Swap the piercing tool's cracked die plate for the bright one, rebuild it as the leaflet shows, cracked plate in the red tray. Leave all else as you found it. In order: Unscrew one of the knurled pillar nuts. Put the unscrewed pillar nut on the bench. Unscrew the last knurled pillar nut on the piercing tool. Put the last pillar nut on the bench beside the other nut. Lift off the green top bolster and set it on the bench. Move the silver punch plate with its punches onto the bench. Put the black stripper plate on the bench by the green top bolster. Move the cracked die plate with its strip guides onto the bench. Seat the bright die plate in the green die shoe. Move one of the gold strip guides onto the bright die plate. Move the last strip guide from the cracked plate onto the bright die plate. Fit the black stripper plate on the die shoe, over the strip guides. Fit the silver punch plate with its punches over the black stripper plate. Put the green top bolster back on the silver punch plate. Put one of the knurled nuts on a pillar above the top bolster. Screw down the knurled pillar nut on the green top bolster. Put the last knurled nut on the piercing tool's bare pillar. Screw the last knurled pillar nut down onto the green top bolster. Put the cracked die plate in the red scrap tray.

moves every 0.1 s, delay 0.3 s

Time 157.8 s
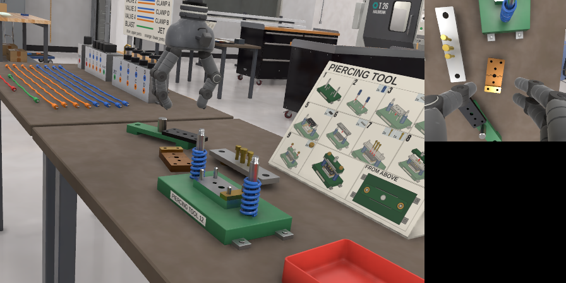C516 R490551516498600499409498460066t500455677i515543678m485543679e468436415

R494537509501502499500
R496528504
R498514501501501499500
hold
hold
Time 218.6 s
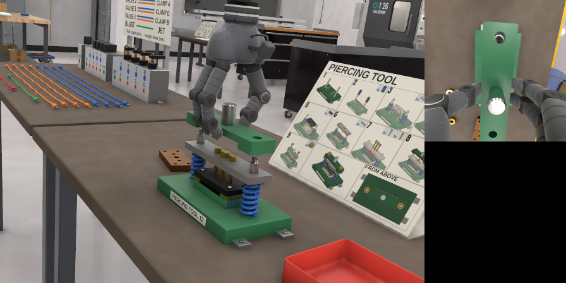C516 R514549458500600500415500447043t500468675i515533678m485533678e467437361

R499500500
R499500499
R498499500
R498500500
R498500501
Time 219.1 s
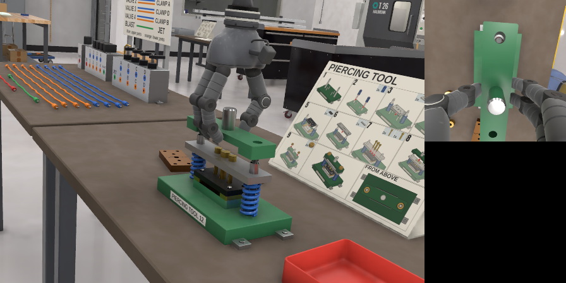C516 R514552458500600500415500447043t500468675i515533678m485533678e467438362

R499500501
R499500500
R498500500
R498503500
R499502500
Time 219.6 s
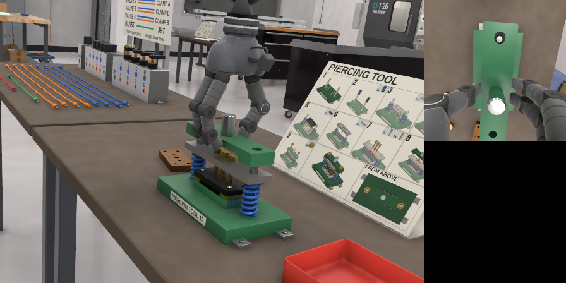C516 R514555458500600500415500447043t500468675i515534678m485533678e468440362

R499500500e502503503
R498499500500500500500e502503503
R498500500e502504503
R499499500e502504503
Re501502502
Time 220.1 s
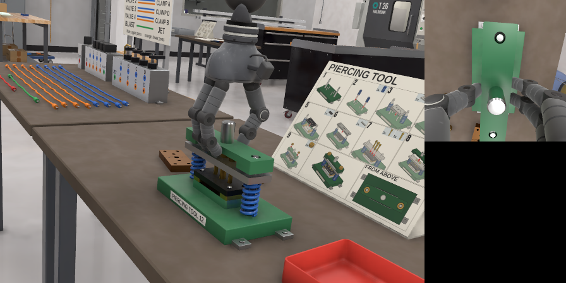C516 R514558458500600500415499447043t500468675i515534678m485533678e469442362

hold
hold
R499494500500500500500
hold
hold
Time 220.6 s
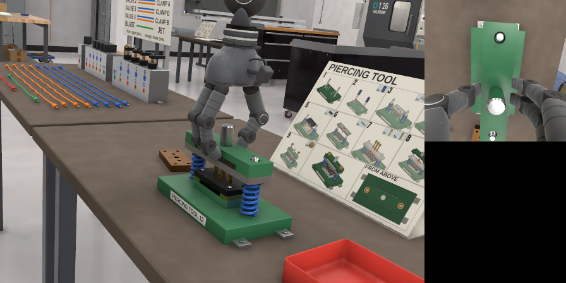C516 R514559458499600499415499447043t500468675i515534678m485533678e469442363

hold
R498499500t500521494i500481495m500481495
Rt500504499i500497499m500497499
Rt500499500i500501500m500501500
Rt500498500i500503500m500503500
Rt500497500i500504500m500504500
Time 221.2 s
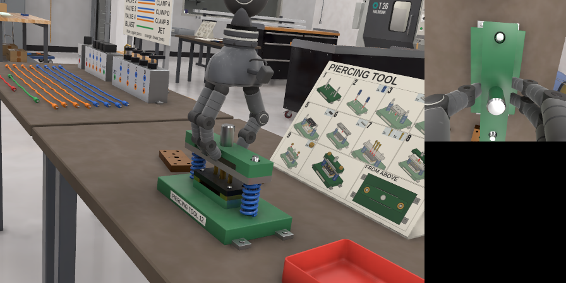C516 R514559457499600499415499447044t500467676i515534678m485533678e469442363

Rt500495500i500506500m500506500
Rt500491500i500507500m500507500
R499498501i500505500
Rt500496501m500503500
hold
R498493500t500501500i500498499m500498499
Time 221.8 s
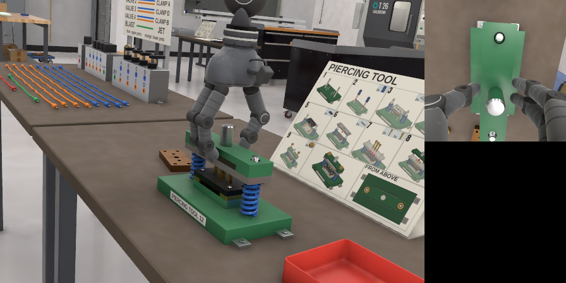C516 R514559457499600499415499447057t500461676i515540678m485540678e469442362

R498481500t500501500i500499500m500499500
R499467501t500502500i500498500m500498500
R499456502t500509498i500494499m500493499e491480501
R500455505t500502500i500498500m500498500e488472507
R503464512t500511498i500491499m500491499e492477516
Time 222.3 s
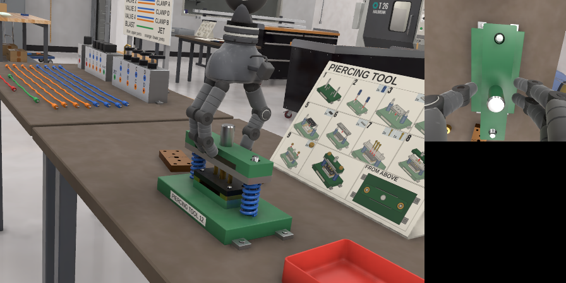C516 R514556457499600499415499447062t500457676i515541678m485542678e469441362

R508478521t500500501i500500501m500500501e499489526
R514494532t500499501i500500501e505500536
R518506540t500498501i500500501m500500501e508507545
R520515546i500499500m500499500e510513551
R521521547e511519553
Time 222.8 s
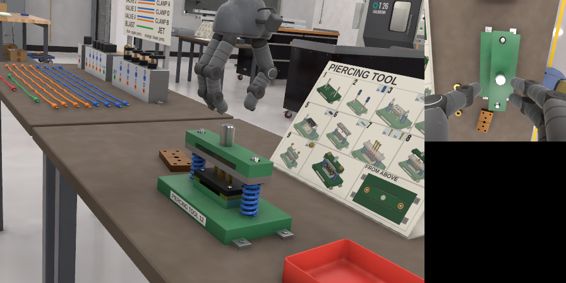C516 R516538462499600500415499447047t500466675i515535678m485535678e465430368

R520526546t500510498i500492498m500492498e511524552
R518532543t500501500i500499500m500499500e509527547
R516537538501500498500t500510498i500491498m500491498e509530544
R514542532t500499501i500500501m500500501e509533538
R511548525t500505499i500496499m500496499e509536531
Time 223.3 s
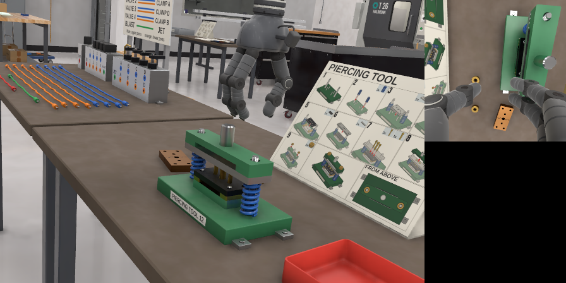C516 R528547484498600499415498447047t500465676i515535678m485534678e470436394

R507549518t500513497i500490498m500490498e509536523
R504542510t500501500i500499500m500499500e508532513
R501529504t500508498i500493499m500493499e506523505
R498514501t500492503i500504502m500504502e503513502
hold
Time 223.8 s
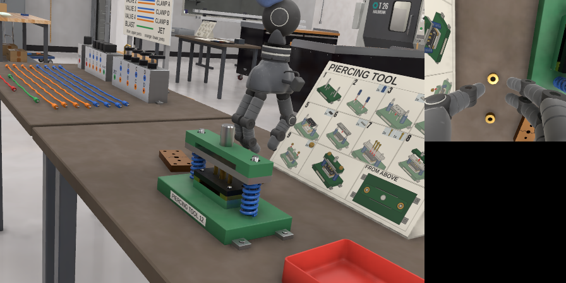C516 R536570499499600499415499447032t500473675i515528677m485528677e474452413

hold
R499498500
R500502500t500499500i500501500m500501500
R500511500m500501500
R499518500
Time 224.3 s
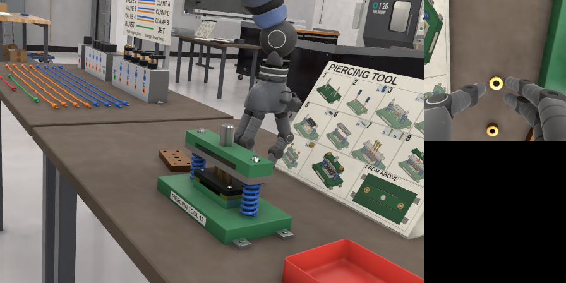C516 R536578500500600500415500447034t500471677i515527678m485527678e476456413

R498518501
R498513501
R499506500
hold
hold
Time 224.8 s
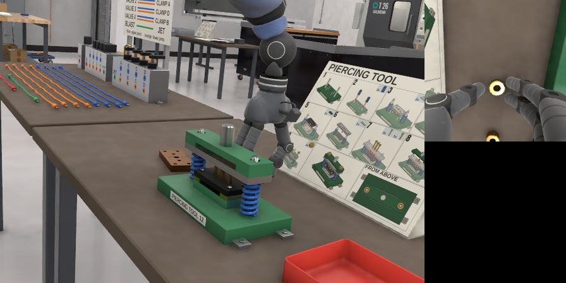C516 R536584500500600500415500447036t500470677i515528678m485528678e477460414

Rt500507500i500495500m500495500
Rt500510500
Rt500505500
Rt500505500i500495500m500495500
Rt500503500i500495500m500495500
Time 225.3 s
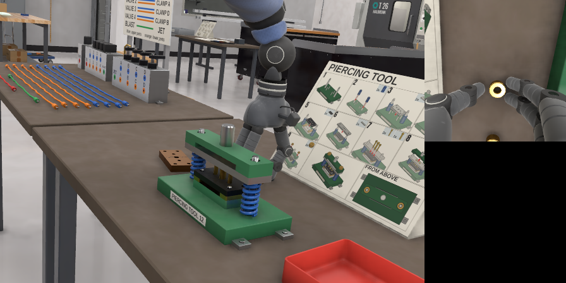C516 R537585500500600500415500447035t500471677i515528678m485528678e477461414

Rm500495500
Rt500503499i500499499m500498499
Rt500506498i500498499m500497499
Rt500509497i500495498m500494498
hold
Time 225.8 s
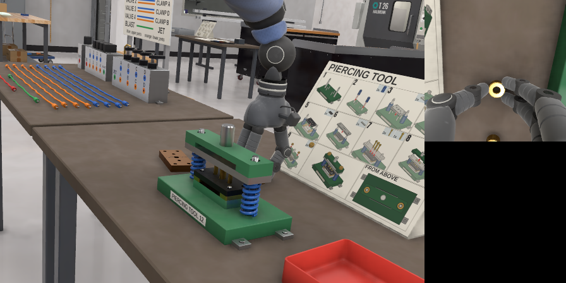C516 R537585500500600500415500447021t500478677i515520678m485522678e477461414

Rt500508497i500494498m500494498
Rm500494498
hold
Rm500494498
hold
R498496500500498500500
R497486499500493500500
R497472496500485500500
R497458490500476500500
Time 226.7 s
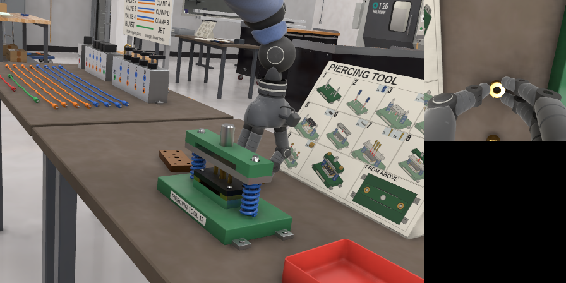C516 R537585500500600500415500447018t500480676i515519677m485521678e477461414

R496452482500468500500e494471485
R494453473500464500500e494471474
R493459464500463500500
R492466457500463500500e493474462
R491471453499462500500e495482457
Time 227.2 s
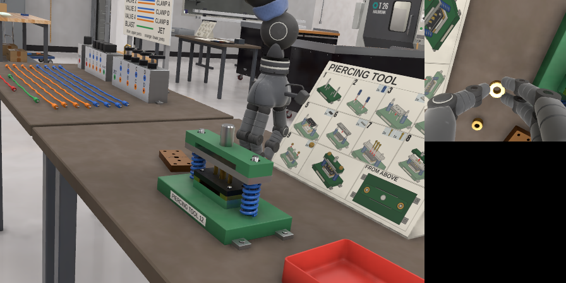C516 R536571496500600500437501422018t500480676i515519677m485521678e474450409

R491475450499462501500e494485456
R491477449499462501500
R491479449499463500500e492489454
R491479449500463500500e492493453
R491480449500464501500
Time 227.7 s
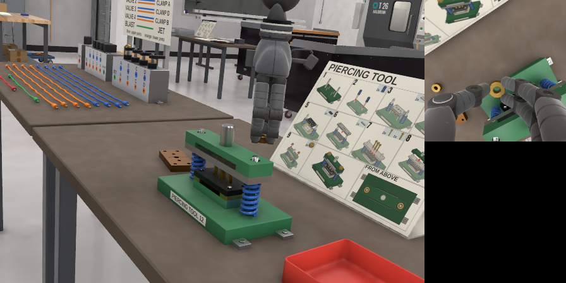C516 R531554474501600501500501400018t500480676i515519677m485521678e470436386

R492485454499467500500
R492493463499472500500
R494504475499478500500
R497514485499481501500
R498517492499485501500e506513495
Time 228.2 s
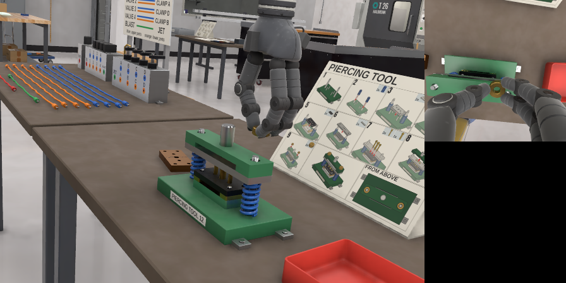C516 R527545448501600501561500421018t500480676i515519677m485521678e462428361

R498511497e506512496
hold
hold
hold
hold
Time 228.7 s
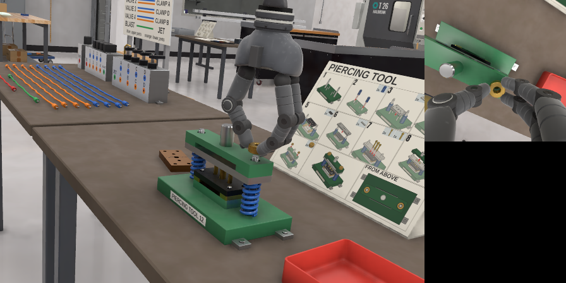C516 R525551440499600500582501442018t500480676i515519677m485521678e461430355

hold
hold
R499499501
hold
hold
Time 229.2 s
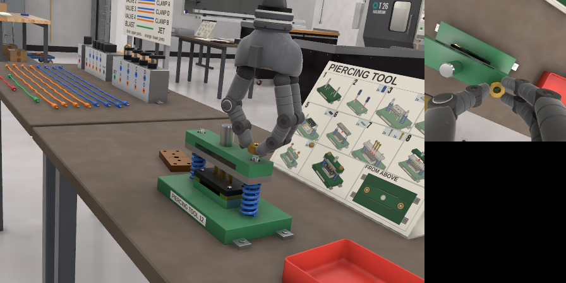C516 R525550440500600500582500442018t500480676i515519677m485521678e461430355

hold
R498498500500497499500
R498499500500492499500
R498501500500490500500
R498502501500493500500
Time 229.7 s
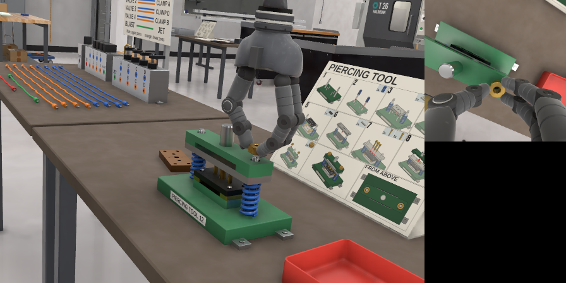C516 R525551440499600500582500442018t500480676i515519677m485521678e462430355

R498502501
R498501501
R499500501500508500500e505511497
R500499501500527500500
R500499501500544500500
